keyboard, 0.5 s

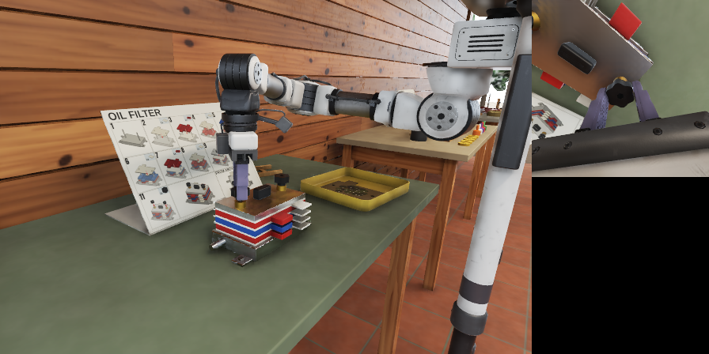R -47 218 631, 0 100 0, 21 0 -98, 35. Base. Camera 346, 0 29 96, 100 -2 0

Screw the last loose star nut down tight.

> e63 x10
